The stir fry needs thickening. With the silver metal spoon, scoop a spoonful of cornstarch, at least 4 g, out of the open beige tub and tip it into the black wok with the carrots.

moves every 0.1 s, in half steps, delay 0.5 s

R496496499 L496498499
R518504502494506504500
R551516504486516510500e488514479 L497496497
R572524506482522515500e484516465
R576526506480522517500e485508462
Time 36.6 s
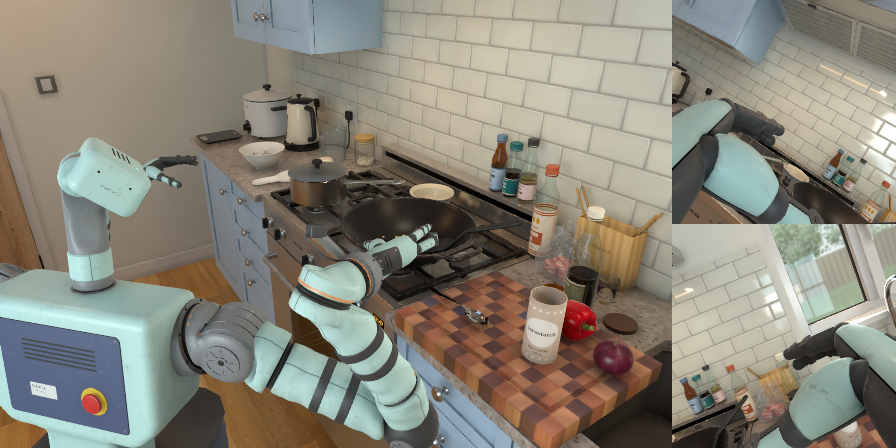C526 R522595431513524596596474494081t513490603i518589604m503590605e524658396 L411598525599511489487524404081t513510603i518411604m503411605e342670514

R575526507480522517500e488498460
R575526507480524517500e488488458
R577526508480524517500e489478455
R577526508480524517500e496470467
R577526508479524514500
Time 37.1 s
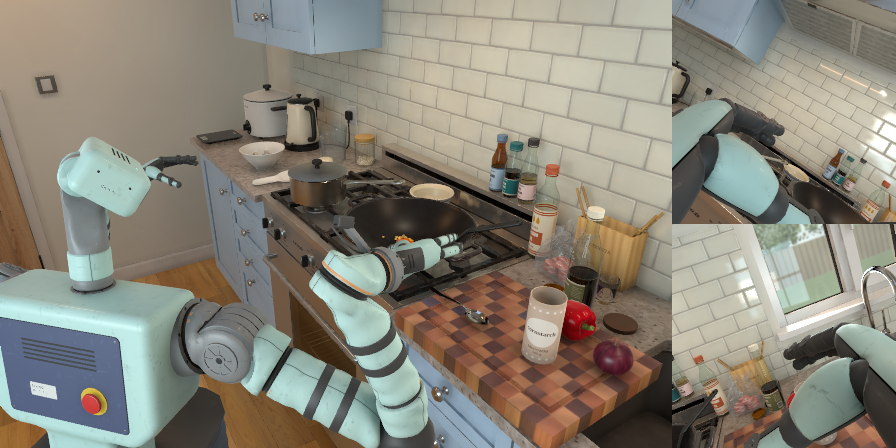C526 R534600432521536591597482485081t513490603i518589604m503590605e522660392 L411598524599511489487524404081t513510603i518411604m503411605e342670514

R579526511479524514500 L498498499
R579526511480524517500
R577524510480524517500
R575526509481524515500e518468523
R572528513483522513500e518472529
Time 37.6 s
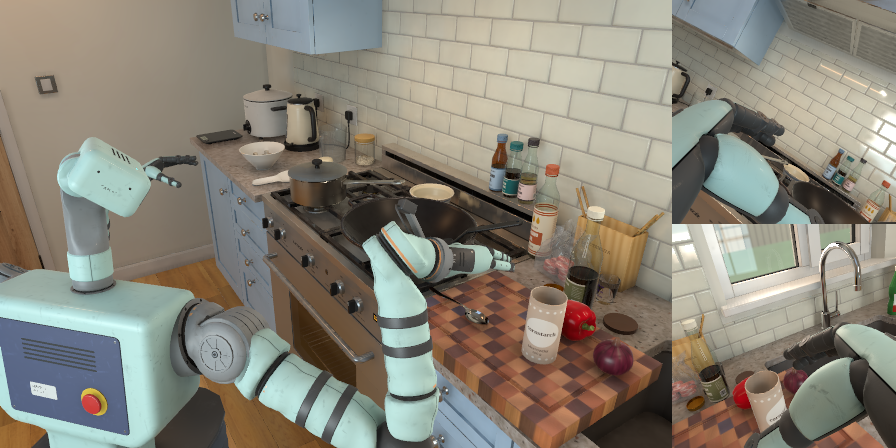C526 R557609434531557576594494467081t513490603i518589604m503590605e519655381 L411598524599511489487524404081t513510603i518411604m503411605e342670514

R560534517486516510500e512480521
R546544521490512505500
R536552526
R526554529e500532519
R514540523
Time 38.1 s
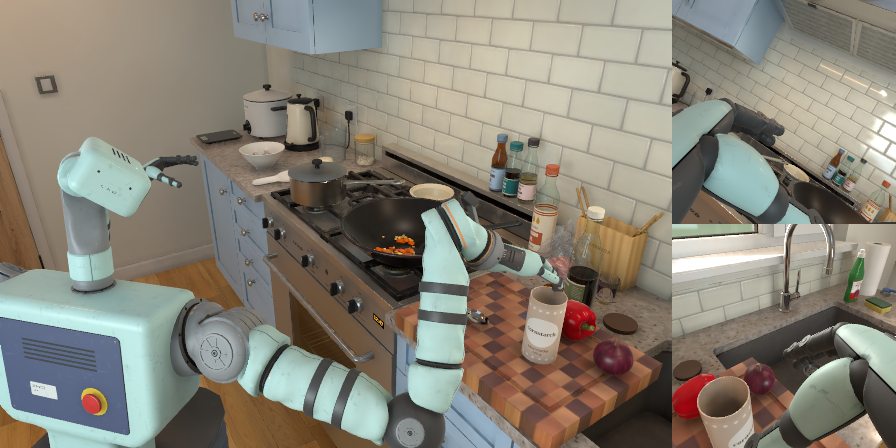C526 R579618437534575556585500448081t513490603i518589604m503590605e523646384 L411598525599511489487524404081t513510603i518411604m503411605e342670514

R503516509
R498500499500500500500
hold
hold
hold
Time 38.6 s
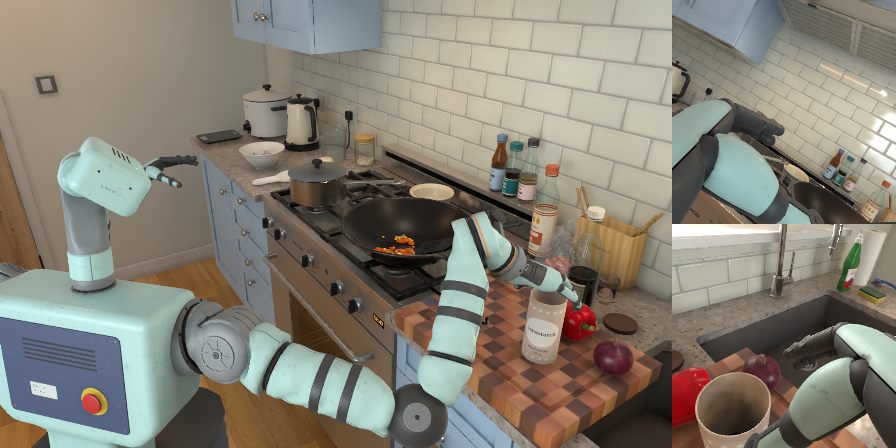C526 R590632443535580549581500442081t513490603i518589604m503590605e525647389 L411599525599511489487524404081t513510603i518411604m503411605e342670514

hold
R496492499
R494492498
hold
R497496497
hold
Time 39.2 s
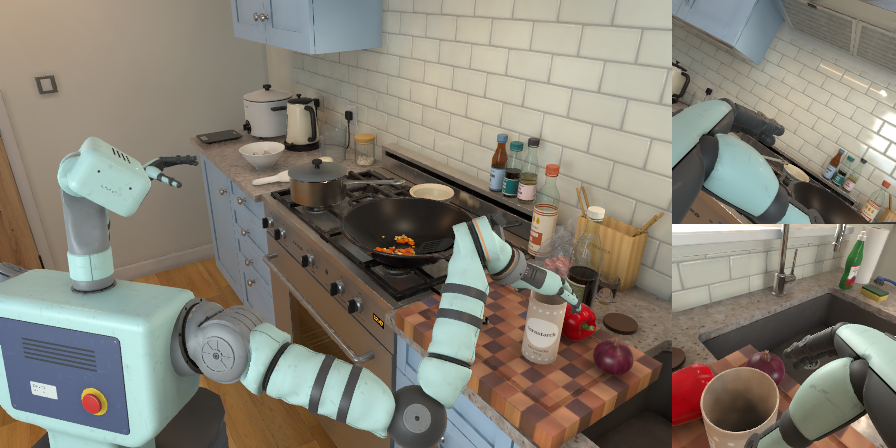C526 R591634444535580549581500442081t513490603i518589604m503590605e525648389 L411598525599511489487524404081t513510603i518411604m503411605e342670514

R498498499
R504512508
R512526516
R513530519
R511528518
R510522514
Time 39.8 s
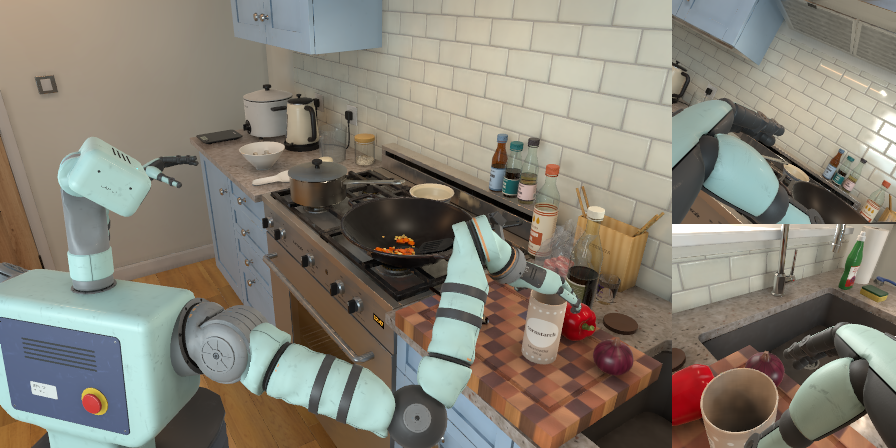C526 R590633444535580549581500442081t513490603i518589604m503590605e525648389 L411598525599511489487524404081t513510603i518411604m503411605e342670514

R507516511
R500508506
hold
hold
R499496497
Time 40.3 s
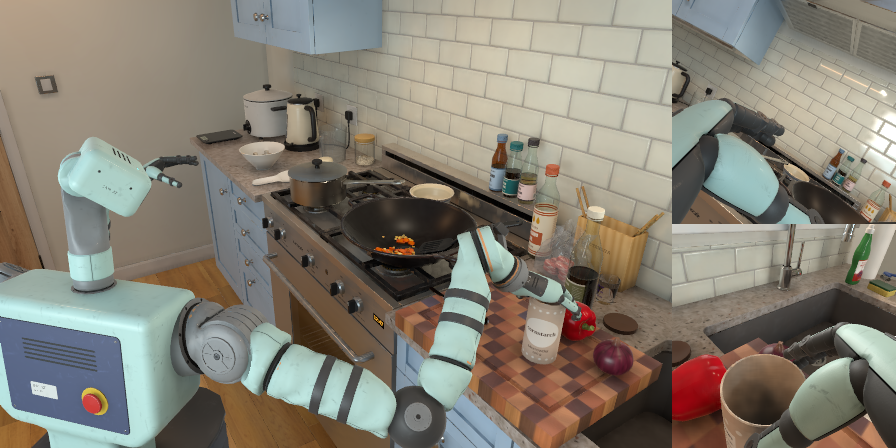C526 R594641449535580549581500442081t513490603i518589604m503590605e525650391 L411599525599511489487524404081t513510603i518411604m503411605e342670514

hold
Rt500502501i500498501m500498500
R496496499t500507501i500493501m500492500
Rt500511501i500489501m500488500
Rt500512500i500488500m500488500
Rt500512500i500489500m500488500
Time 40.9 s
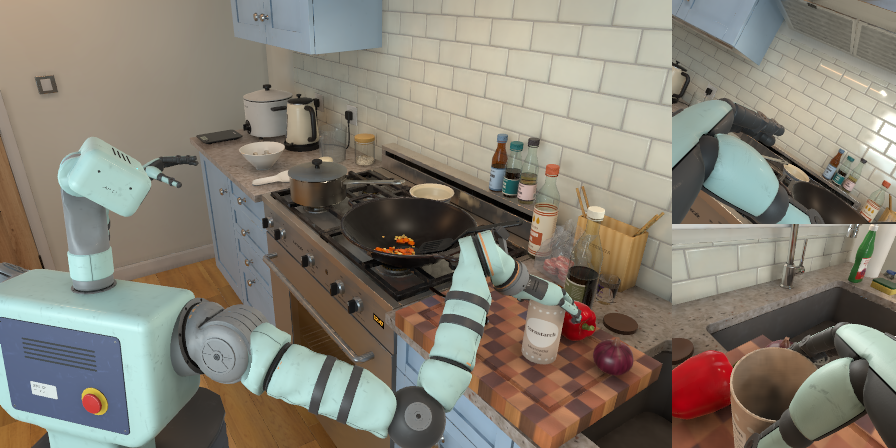C526 R595643450535580549581500442081t513490603i518589604m503590605e525651391 L411598525599511489487524404081t513510603i518411604m503411605e342670514

Rt500505500i500499500m500496500
Rt500506500i500497500m500498500
Rt500512500i500493500m500497500
Rt501518500i500489500m500494500
Rm500494499
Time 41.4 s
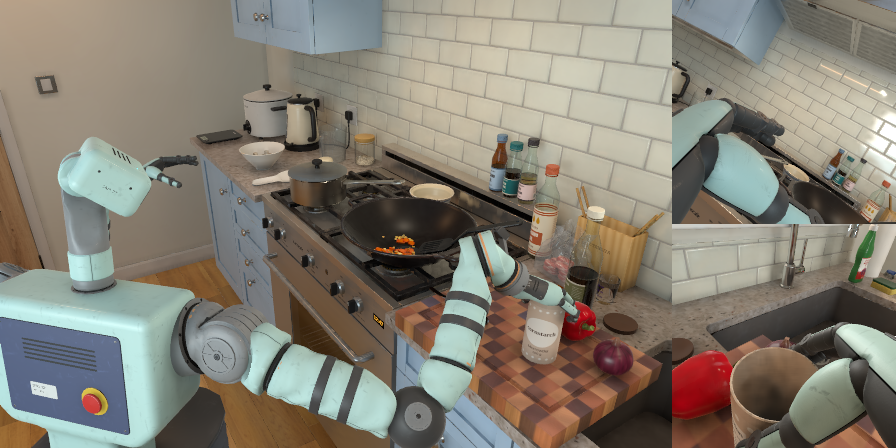C526 R595643450535580549581500442066t513500605i518578605m503579605e525651391 L411598525599511489487524404081t513510603i518411604m503411605e342670514

Rt501518499i499488500m500492499
hold
hold
R489478503
R477458507 L499500497
R457450516500498500500 L511510499498500499500
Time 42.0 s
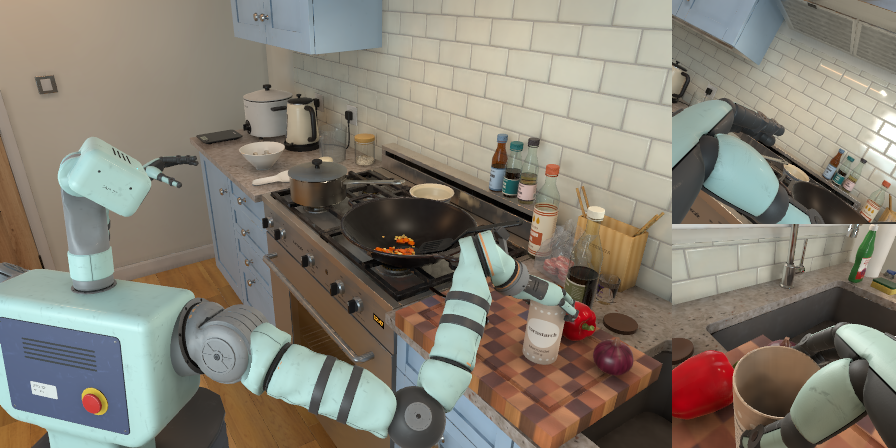C526 R595643450535580549581500442057t513505605i518574605m503575605e525651391 L411598525599511489487524404081t513510603i518411604m503411605e342670514

R440450525500494500500 L523522501496498501500
R428460534500486500500 L531528502495498503500
R421472542500478500500 L532530500497498503500
R418486547500470500500 L532530500497498503500
R416494551499464502500 L531530502495498503500
R416498553499462502500 L531528502495498503500
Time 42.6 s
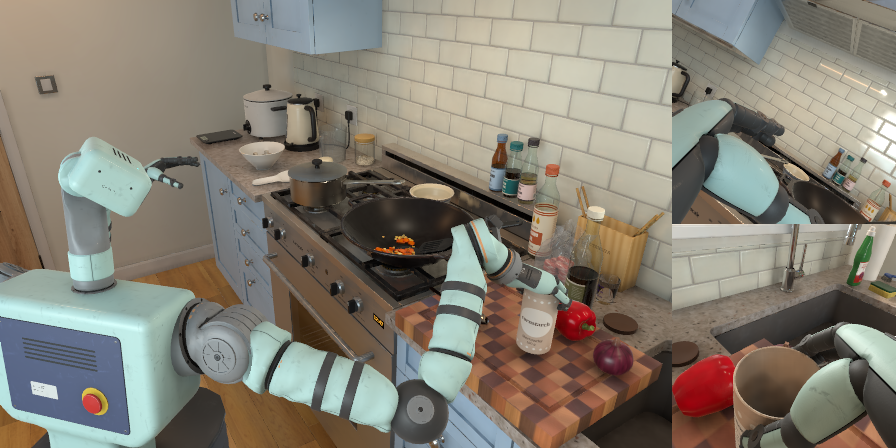C526 R590637452535580549582500442056t513505605i518574606m503574605e526647392 L413600525599511489487523404081t513510603i518411604m503411605e343671513

R417498555502462501500 L531528502495498503500
R417496555502462501500 L531530502495498503500
R415496555499462502500e507496519 L531530502e508514488
R415496555499462502500 L532528500496500501500e495506496
R415496555502462501500 L531528502495498503500e499506496
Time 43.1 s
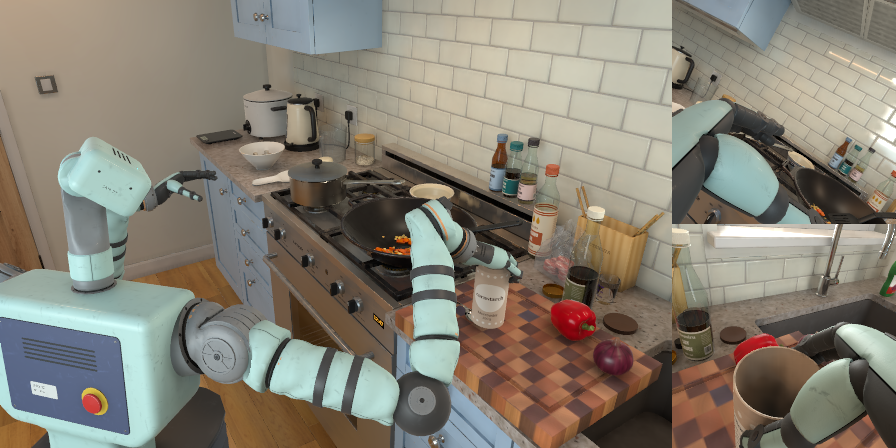C526 R569631464523580555592499462056t513505605i517574606m503574605e526644392 L422609525599513491488519402081t513510603i518411604m503411605e348677509

R415496555502462501500 L529528501495498503500e507508490
R418498553499462502500 L530530499495498503500e504506495
R417498555499462502500 L531528502495498503500e495498503
R415496556502462501500 L530528503495498503500e501500498
R415496555502462501500t500517498 L531528502e509506492
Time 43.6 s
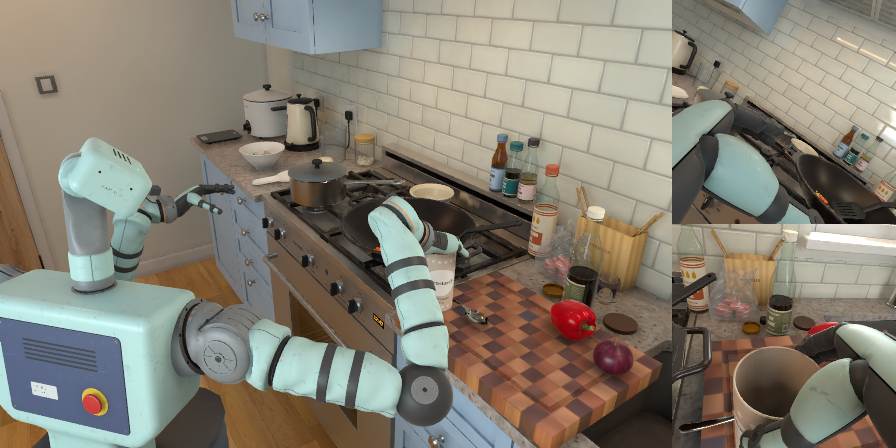C526 R547632480503580560600500495056t513505605i517574606m503574605e528642396 L432618526599515491489514402081t513510603i518411604m503411605e351681505

R417496555502462501500 L532528500496498501500e507502498
R417496555502460501500 L531528502495498503500e500494506
R416496557502460501500 L529528501495498503500e503496503
R416496557501462503500e502494566 L529528501495498503500e505496504
R415496556501462503500e498512579 L531530502495500503500e503490509
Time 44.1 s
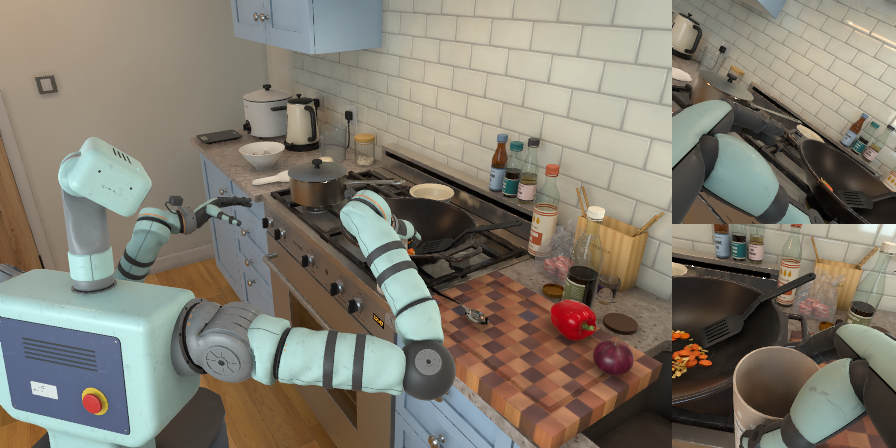C526 R524632496483580557595500530056t513505605i517574606m503574605e530637404 L441626527598517493491509401081t513510603i518411604m503411605e352682504

R415496556502462501500e492526590 L531528502495500503500e506492506
R414496558502462501500e486534596 L531528502495498503500e509492505
R414496558502462501500e477536598 L532528500e508488509
R420496552502464501500e473532590 L527526500497498501500e509492505
R448496532502478501500 L515514500e508498501
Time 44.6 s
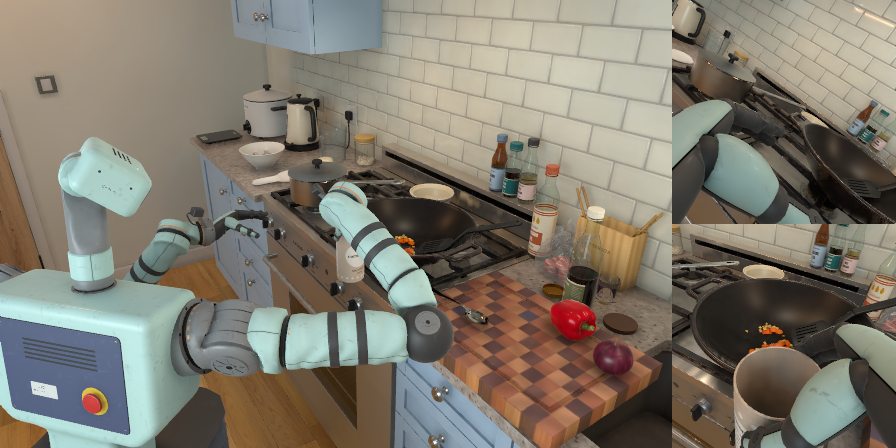C526 R501632511464580547579500561056t512505604i517573606m503574605e531630418 L451635528598519494493505400081t513510603i518411604m503411605e353681504

R478496510 Le504498499
hold
hold
hold
hold
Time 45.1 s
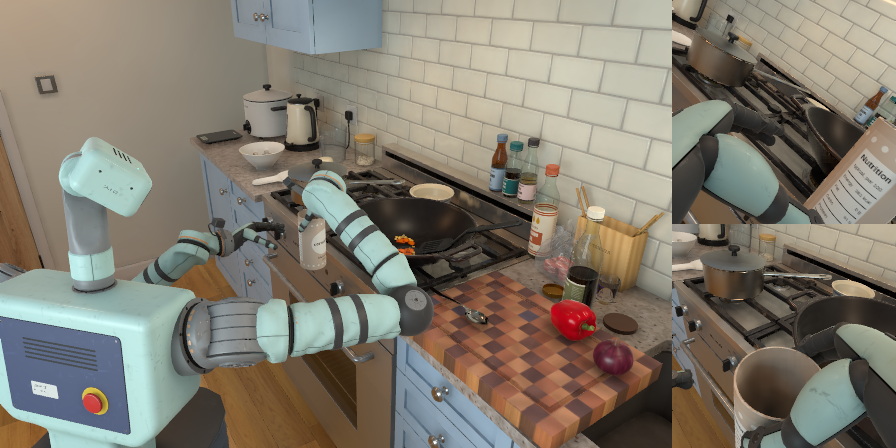C526 R479633526450580532554500584056t512505604i517573606m503574605e527637442 L460644529598520494494501400081t513510603i518411604m503411605e356679505

hold
R498498499 L494494498
L494494498
hold
hold
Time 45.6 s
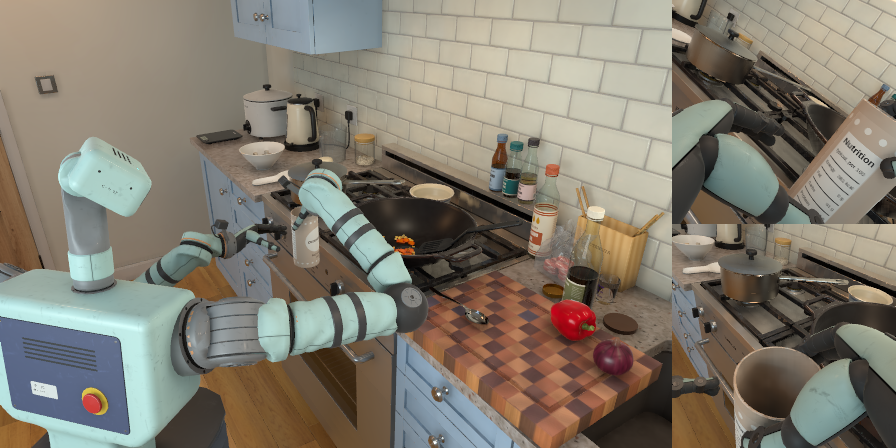C526 R477632528448580531551500586056t512505604i517573606m503574605e526638444 L461645529598520494494501400081t513510603i518411604m503411605e356679505

hold
hold
hold
hold
hold
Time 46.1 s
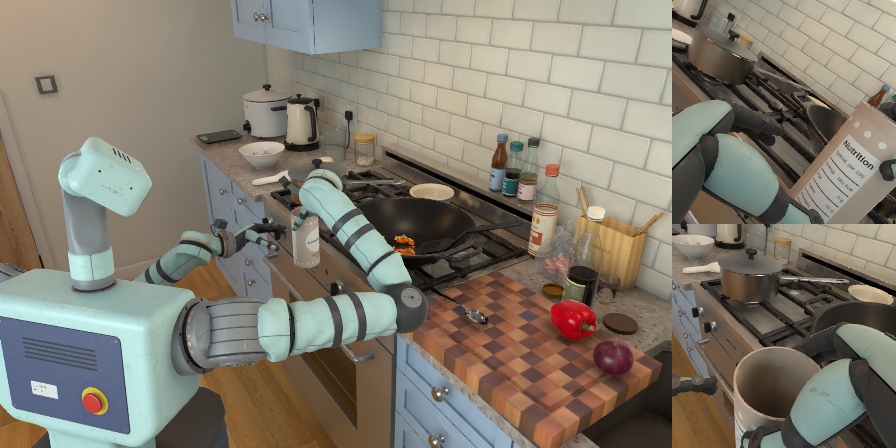C526 R477633528448580531551500586056t512505604i517573606m503574605e526638444 L460644529598520494494501400081t513510603i518411604m503411605e356679505

L524504497498500499500e512480514
L552510496e529472516
L558510496499502502500
L554510496
L548508494
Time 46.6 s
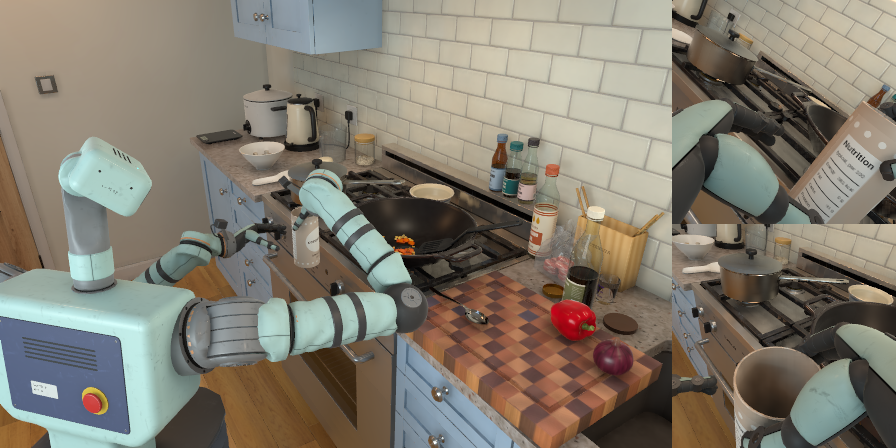C526 R477633528448580531551500586056t512505604i517573606m503574605e526638444 L460645529598520494494501400081t513510603i518411604m503411605e356679505

L540506494
L522502497
L505498497
hold
hold
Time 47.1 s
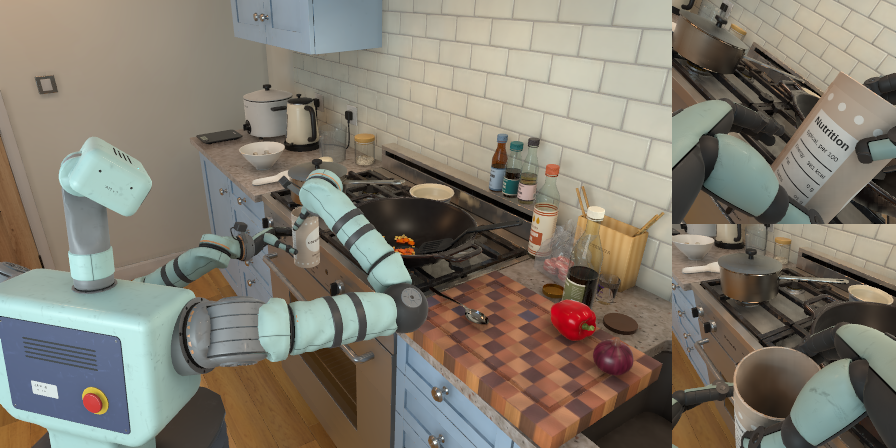C526 R477633528448580531551500586056t512505604i517573606m503574605e526638444 L473648528598521493493499400081t513510603i518411604m503411605e364675506

hold
hold
hold
hold
L497494497t500495501i500505501m500506500
Lt500489501i500511501m500511500
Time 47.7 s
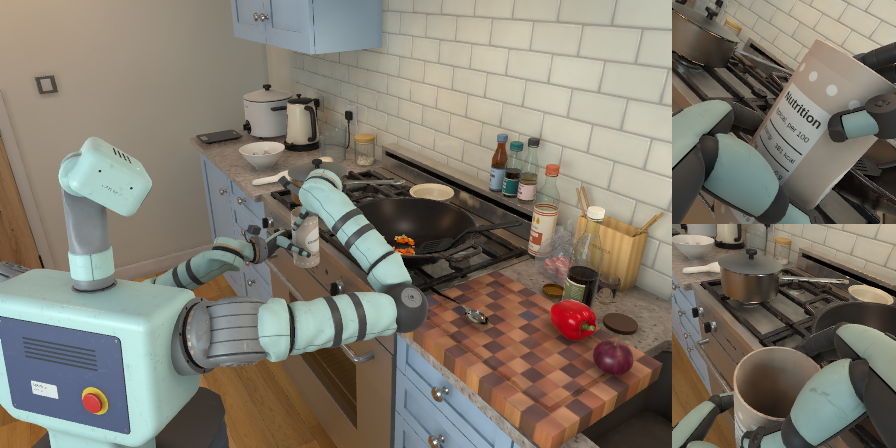C526 R477633528448580531551500586056t512505604i517573606m503574605e526638445 L479649528598521493493499400081t513510603i518411604m503411605e369674505

Li500512501m500512500
Lt500487500i500512500m500512500
Lt500489500i500511500m500512500
Lt500498500i500501500m500501500
Lt500493500i500503500m500501500
Lt500486500i500506500m500503500
Lt501483499i500510499m500505499
Lt501485499m500506499
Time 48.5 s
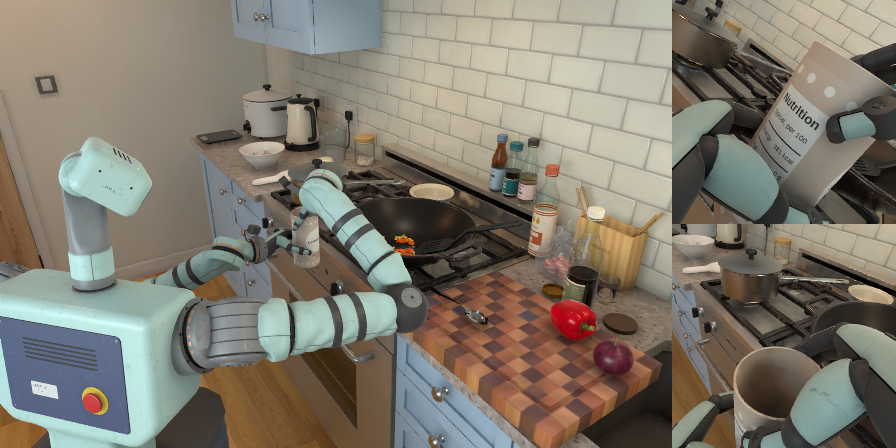C526 R477633528448580531551500586056t512505604i517573606m503574605e526638445 L479649528598521493493499400063t513499605i518424606m503423605e369674505

Lt501484498i499512499m500508499
hold
hold
Lt501484499i500511500
hold
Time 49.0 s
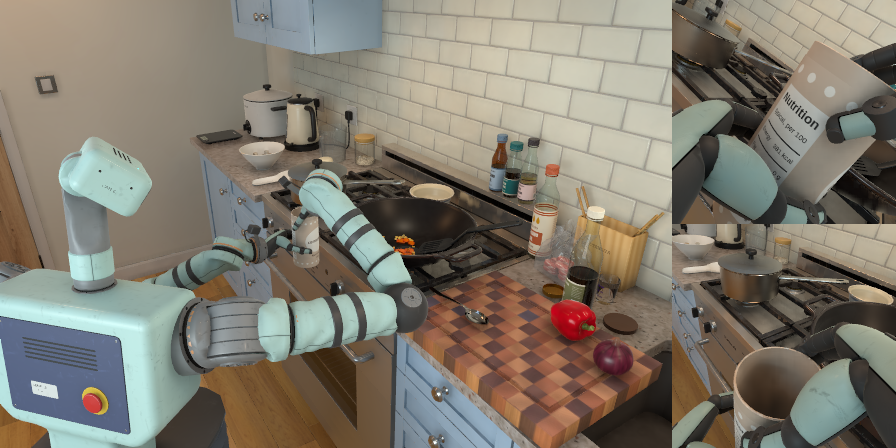C526 R477633528448580531551500586056t512505604i517573606m503574605e526638445 L479649528598521493493499400054t513493605i518427605m503426605e369674505

Rt501509500i500495500m500497500
Rt500501500i500500501m500499500
Rt500499500i500501500m500501500
Rt500498500i500501500m500502500
Rt500498500i500502500m500503500
Rt500498500i500503500m500503500
Rt500492500i500509500m500508500
Rt500488499i500510499m500512500
Ri500509499
Ri500506499m501507500
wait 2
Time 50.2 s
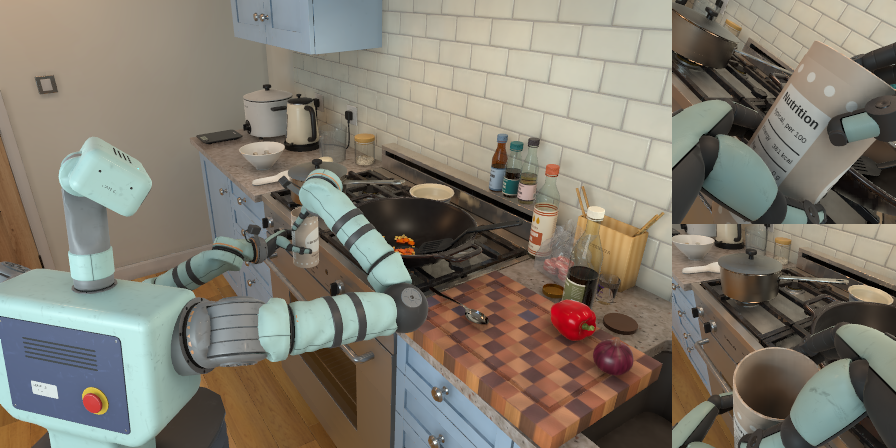C526 R477633528448580531551500586063t513501604i518576606m503577605e526638445 L479649528598521493493499400053t513493604i518428605m503427605e369674505

hold
hold
hold
hold
hold
hold
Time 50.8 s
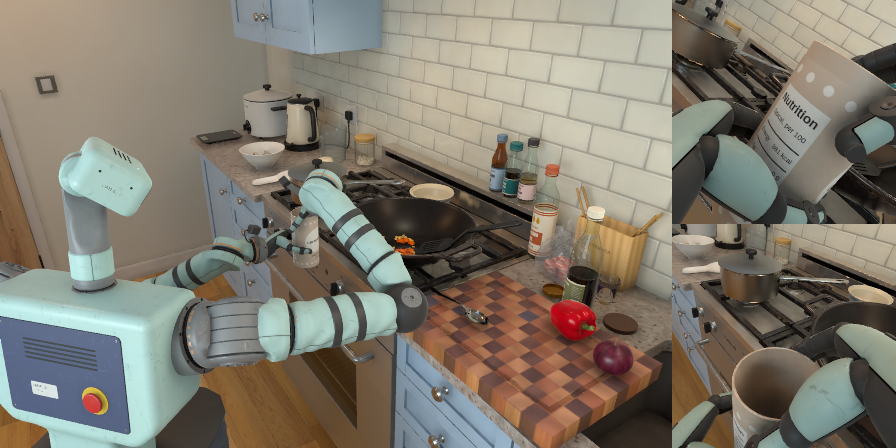C526 R477633528448580531551500586081t513489603i518587605m504590606e526638445 L479649528598521493493499400053t513493604i518428605m503427605e369674505

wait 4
R506482494
R519460485
R533442477
R538434472
R528446478
R512472489
hold
hold
hold
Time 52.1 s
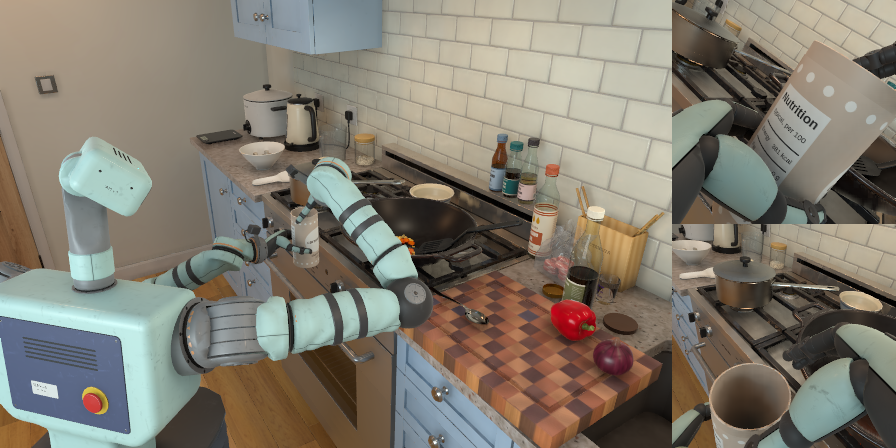C526 R482624525448580531551500586081t513489603i518587605m504590606e527633441 L479649528598521493493499400053t513493604i518428605m503427605e369674505

R525500493502508488500t500510501i500495500m500494499e502504492
R552502487504516476500t500515501i500489500m500489499e505498478
R561504486505520472500t500515501i500489500m500489500e509496467
R559502486505522472500t500512500m500487500e505492472
R561504488505522472500t500512500i500493499m500487500
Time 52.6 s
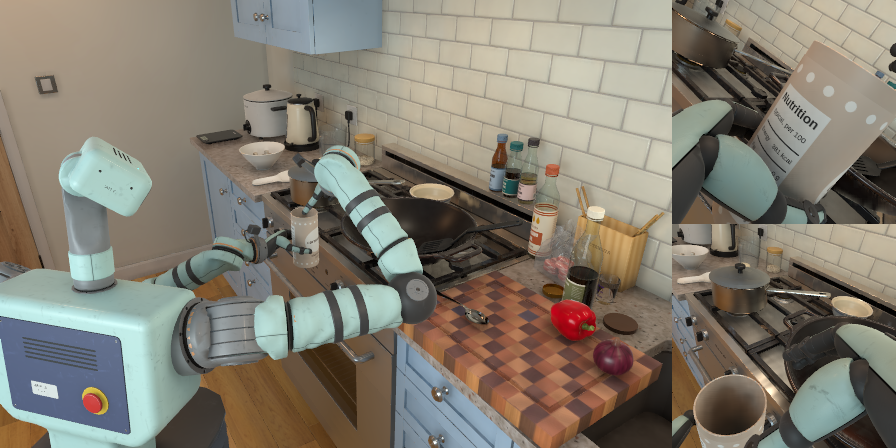C526 R485619523448580531551500586081t513489603i518587605m504590606e528629439 L479649528598521493493499400053t513493604i518429605m503427605e369674505

R561502488505520470500t500513500i500489500m500488500
R559506487505520470500t500513500i500488500m500488500
R559504487505522472500i500488500m500488500
R557506487505522472500t500503500i500495500m500495500
R550510482505520472500t500503500i500495500m500495500e502512480
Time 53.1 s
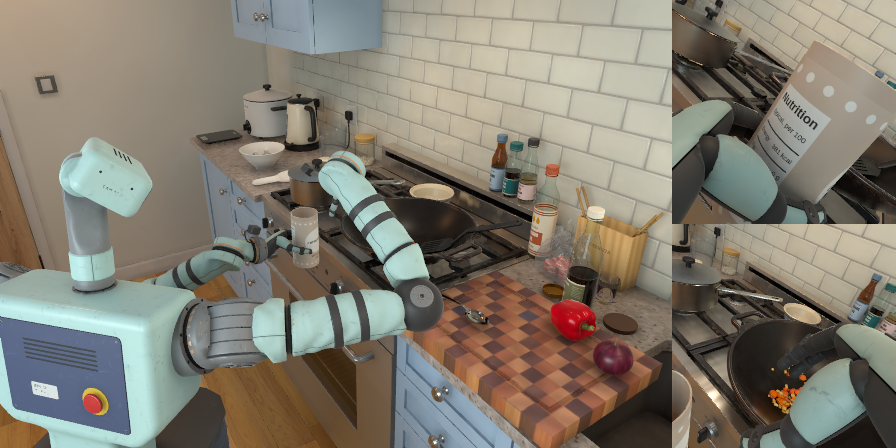C526 R501621520472587540563484576056t513506605i517575605m504576605e530628432 L479648528598521493493500400053t513493604i518429605m503427605e369674505

R539516477503520472500i500498500m499500500e501510477 Le501498504
R528522471503522472500t501507498i500495499m500497499
R519526466505522470500t500501500i500499500m500499500
R512532462505520472500t500506499i500496499m500498500
R511532459505520472500t499498501i500500501
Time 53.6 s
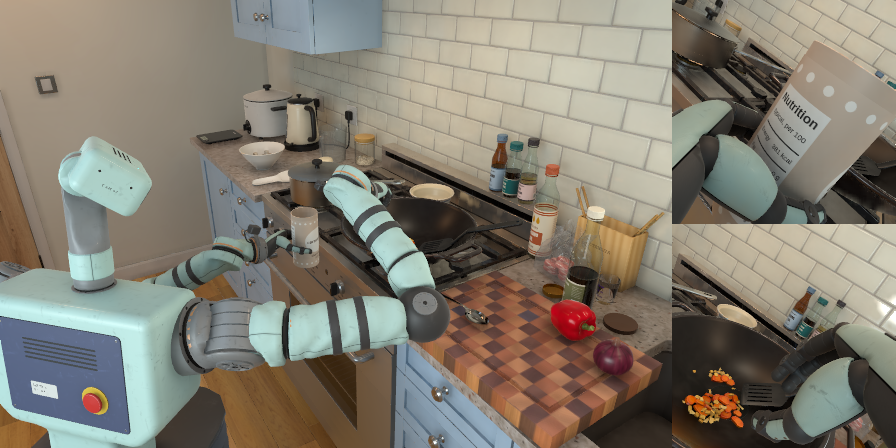C526 R519623518505588547569463562028t513520605i517561605m504560605e531627423 L479649528598521493493499400053t513493604i518429605m503427605e369674505

R512534462505520472500 L498498499
R514534463505520472500i500501500
R514532463502522473500t500498500
R513534466502520473500
R514536471504518476500
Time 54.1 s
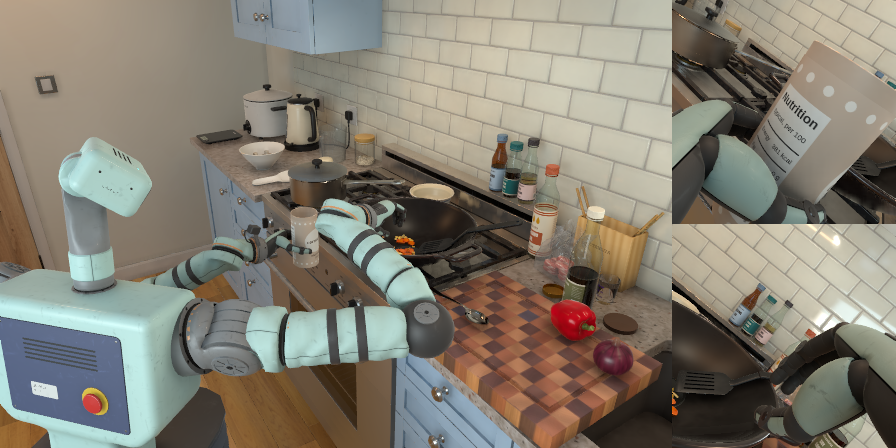C526 R527631509537580546567442546020t513525604i517556605m504558605e531628415 L479649528598521493493500400053t513493604i518429605m503427605e368674505

R518540483503514484500
R525544495501508490500
R529550507e498510499
R531550514501502498500e501506504
R531550516
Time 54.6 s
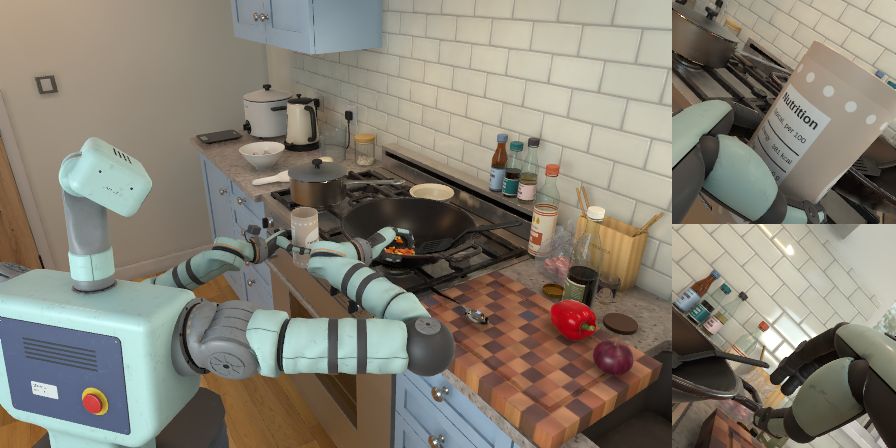C526 R533641499564565540557424532023t512522605i517557605m503557605e531633411 L479649528598521493493499400053t513493604i518429605m503427605e368674505

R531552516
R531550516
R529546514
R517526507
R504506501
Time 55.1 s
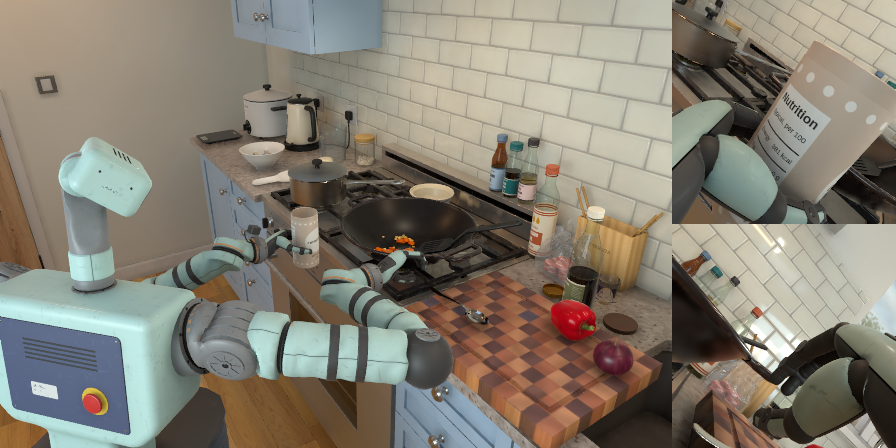C526 R541655500571560537553420528023t512522604i517557605m503557605e531639410 L479649528598521493493499400053t513493604i518429605m503427605e368674505

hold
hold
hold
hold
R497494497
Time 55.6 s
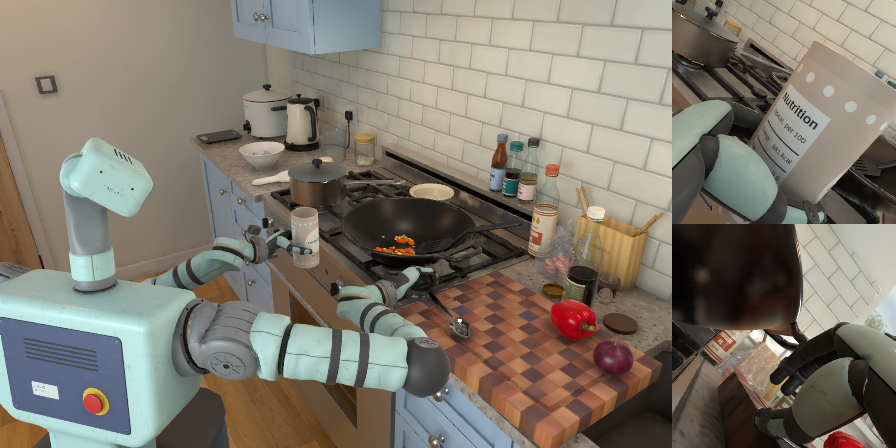C526 R548666504571560537553420528023t512522604i517557605m503557605e530644412 L479649528598521493493499400053t513493604i518429605m503427605e369674505

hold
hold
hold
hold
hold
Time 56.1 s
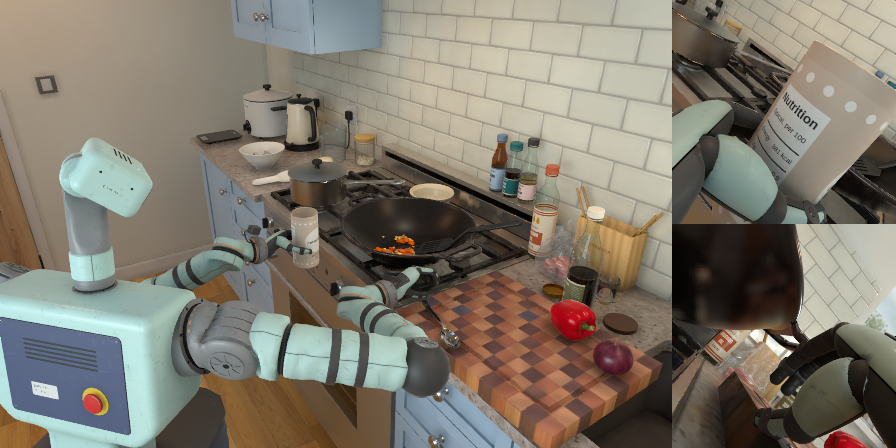C526 R548666504571560537554420528023t512522604i517557605m503557605e530644412 L479649528598521493493499400053t513493604i518429605m503427605e369674505

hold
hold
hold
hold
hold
